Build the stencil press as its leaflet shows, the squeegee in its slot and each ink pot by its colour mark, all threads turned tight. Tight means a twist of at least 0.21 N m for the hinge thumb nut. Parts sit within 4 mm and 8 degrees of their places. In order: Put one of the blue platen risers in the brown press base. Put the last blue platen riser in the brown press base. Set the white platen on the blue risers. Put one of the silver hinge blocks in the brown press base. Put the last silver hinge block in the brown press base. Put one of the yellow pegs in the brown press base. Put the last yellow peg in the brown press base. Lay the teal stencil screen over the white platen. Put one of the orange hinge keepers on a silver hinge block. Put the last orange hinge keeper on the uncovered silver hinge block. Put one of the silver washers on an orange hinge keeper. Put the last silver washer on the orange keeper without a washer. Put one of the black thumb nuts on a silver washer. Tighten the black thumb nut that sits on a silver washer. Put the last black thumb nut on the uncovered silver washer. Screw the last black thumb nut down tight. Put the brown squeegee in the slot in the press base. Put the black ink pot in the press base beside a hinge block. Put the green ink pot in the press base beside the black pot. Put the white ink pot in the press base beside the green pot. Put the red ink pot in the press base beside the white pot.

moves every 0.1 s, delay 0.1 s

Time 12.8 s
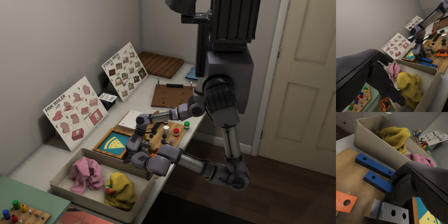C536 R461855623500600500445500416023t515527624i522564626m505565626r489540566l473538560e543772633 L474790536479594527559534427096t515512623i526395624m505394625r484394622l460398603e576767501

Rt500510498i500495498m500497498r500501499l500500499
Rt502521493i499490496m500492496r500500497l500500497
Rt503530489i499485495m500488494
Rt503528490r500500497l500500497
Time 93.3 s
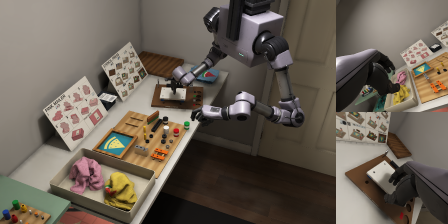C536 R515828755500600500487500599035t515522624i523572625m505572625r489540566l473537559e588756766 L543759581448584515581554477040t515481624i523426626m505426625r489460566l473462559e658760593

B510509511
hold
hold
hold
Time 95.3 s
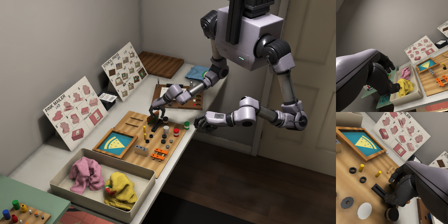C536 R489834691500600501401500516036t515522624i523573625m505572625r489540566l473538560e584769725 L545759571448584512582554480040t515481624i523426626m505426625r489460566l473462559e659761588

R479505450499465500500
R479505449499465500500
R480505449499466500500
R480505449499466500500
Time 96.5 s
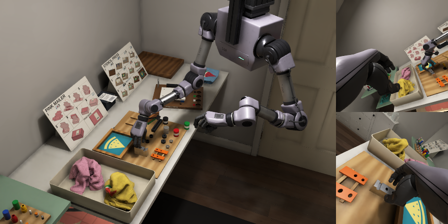C536 R467842636499600501459500409036t515522624i523573625m505572625r489540566l473538560e543768694 L545759571448584512582554480040t515481624i523426626m505426625r489460566l473462559e659761588

hold
hold
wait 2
R500501500
hold
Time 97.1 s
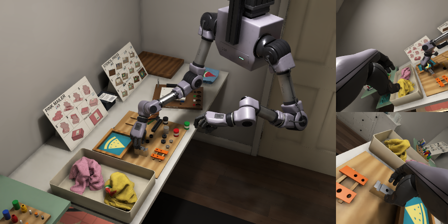C536 R467842635499600500461500408036t515522624i523573625m505572625r489540566l473538560e542768693 L545759571448584513582554480040t515481624i523426626m505426625r489460566l473462559e659761588

hold
R500500501
hold
hold
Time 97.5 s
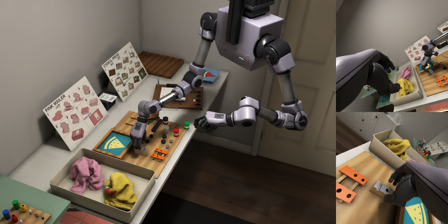C536 R467842636499600500461500408036t515522624i523573625m505572625r489540566l473538560e542767693 L545759571448584513582554480040t515481624i523426626m505426625r489460566l473462559e659761588

R500505500500500499500
R500511500
R500513500
R500512500
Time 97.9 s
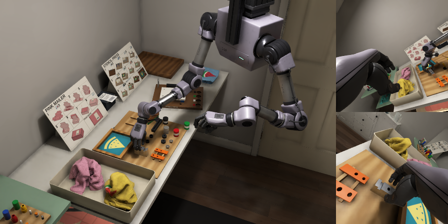C536 R467845636500600500461500408036t515522624i523573625m505572625r489540566l473538560e541767693 L545759571448584512582554480040t515481624i523426626m505426625r489460566l473462559e659761588

R500510500
R500507500
R500504500
R500502500
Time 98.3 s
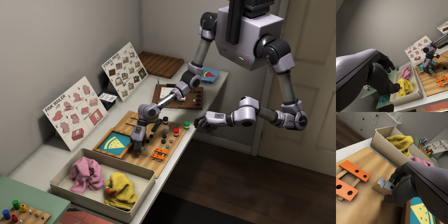C536 R467849636500600500461500408036t515522624i523573625m505572625r489540566l473538560e539766692 L545759571448584512582554480040t515481624i523426626m505426625r489460566l473462559e659761588

hold
Rt500503500i500499500m500498500
Rt500506500i500495500m500495500
Rm500495500
Rt500505500i500495500m500495500
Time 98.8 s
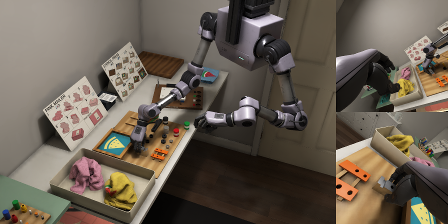C536 R467849636500600500461500408033t515523624i523572625m505571625r489540566l473538560e539766692 L545759571448584513582554480040t515481624i523426626m505426625r489460566l473462559e659761588

Rt500504500i500495500m500495500
Rt500504500i500495500m500495500
Rt500500499i500499500m500499500
Rt501513496i500495498m500494497r500500498l500500499
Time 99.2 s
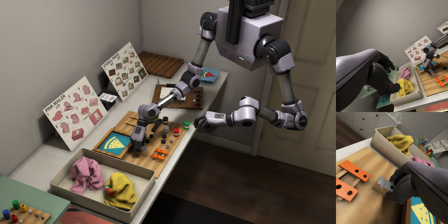C536 R467849636500600500461500408022t515528625i522565626m505565626r489540566l473538560e539766692 L545759571448584513582554480040t515481624i523426626m505426625r489460566l473462559e659761588

Rt503526490i499489496m500488494r500500497l500500497
Rt504535485i499483494m500483492r500500497
Rt504533486r500500497l500500497
Rr500500497l500500498
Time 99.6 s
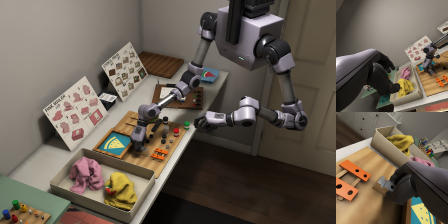C536 R467849636500600500461500408019t515530624i522565625m505564625r489540564l473538557e539766692 L545759571448584513582554480040t515481624i523426626m505426625r489460566l473462559e659761588

Rr500500497l500500498
Rr500500497l500500498
hold
Rr500501497l500501498
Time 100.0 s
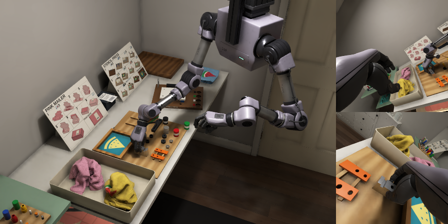C536 R467849636500600500461500408019t515531624i522565625m505564625r489540560l473538555e539766692 L545759571448584513582554480040t515481624i523426626m505426625r489460566l473462559e659761588

hold
hold
R499499499r500501499l500501498
hold
hold
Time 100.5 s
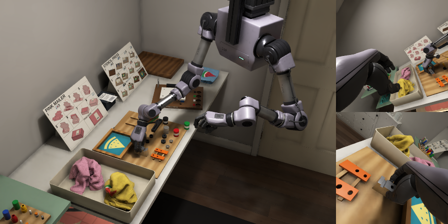C536 R467849636500600500461500408019t515531624i522565625m505564625r488541557l473539552e539766692 L545759571448584513582554480040t515481624i523426626m505426625r489460566l473462559e659761588

Rr500501499l500501499
hold
R500494500
R500484500500501500500
R500470502500505500500
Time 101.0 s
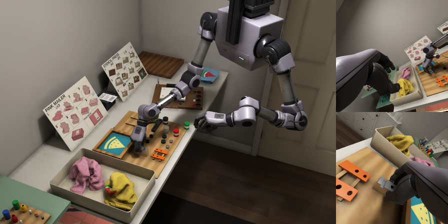C536 R467849636500600500461500408019t515531624i522565625m505564625r488543556l472540550e539766692 L545759571448584513582554480040t515481624i523426626m505426625r489460566l473462559e659761588

R500457506500510500500
R500450516500514500500
R501448531500518500500
R502458547500519500500
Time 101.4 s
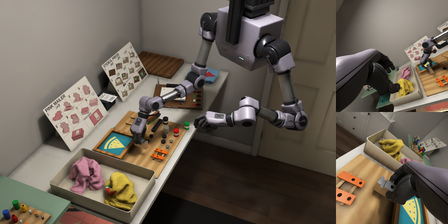C536 R467836637500600500452500412019t515531624i522565625m505564625r488543556l472540550e547769697 L545759571448584513582554480040t515481624i523426626m505426625r489460566l473462559e659760588

R503473559500519500500
R503486566500520499500
R503495567500519499500
R503499569500519500500
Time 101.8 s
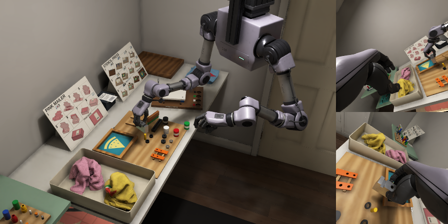C536 R468820661500600499428500431019t515531624i522565625m505564625r488543556l472540550e556772716 L545759571448584513582554480040t515481624i523426626m505426625r489460566l473462559e659760588

R503500569501519500500
R503500569501520500500
R503500567500519500500
R504500568500519500500
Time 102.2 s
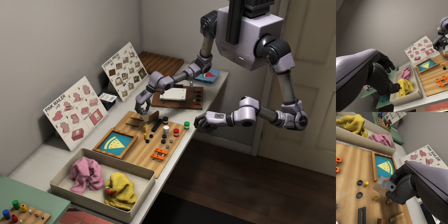C536 R469820689500600500411500454019t515531624i522565625m505564625r488543556l472540550e560766743 L545759571448584513582554480040t515481624i523426626m505426625r489460566l473462559e659760588

R503500567500519500500
R503499567500520500500
R503500569500520500500
R503500566501519500500
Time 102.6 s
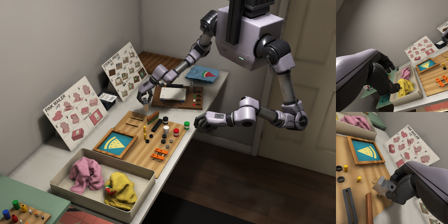C536 R471820717500600499402500479019t515531624i522565625m505564625r488543556l472540550e559750768 L545759571448584513582554480040t515481624i523426626m505426625r489460566l473462559e659760588

R503500559500517500500
R503499551500515500500
R502499538500511500500
R501499524500507500500
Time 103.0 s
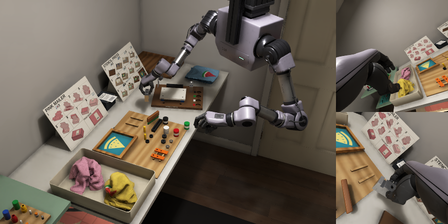C536 R472820742500600499400500503019t515531624i522565625m505564625r488543556l472540550e553730784 L545759571448584513582554480040t515481624i523426626m505426625r489460566l473462559e659760588

R500500511500504500500
hold
hold
hold
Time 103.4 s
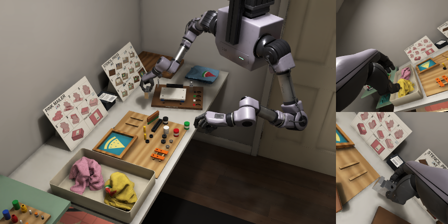C536 R472820748500600499401500510019t515531624i522565625m505564625r488543556l472540550e550725787 L545759571448584513582554480040t515481624i523426626m505426625r489460566l473462559e659761588

B497498500
B491492500
B482484500
B472476500
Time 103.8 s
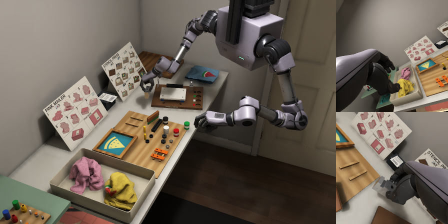C536 R472820749500600499401500510019t515531624i522565625m505564625r488543556l472540550e551725788 L545759572448584512582554480040t515481624i523426626m505426625r489460566l473462559e660761590

B463470500
B456463501
B452459501
B449457501
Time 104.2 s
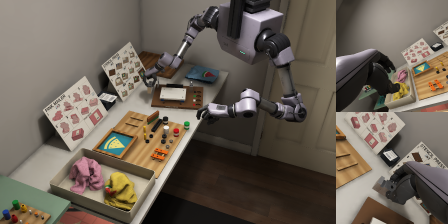C536 R477820768500600500401500510019t515531624i522565625m505564625r488543556l472540550e555725806 L550759590448585513582553480040t515481624i523426626m505426625r489460566l473462559e664760608

B447456500
B450458500
B453460500
B459466501
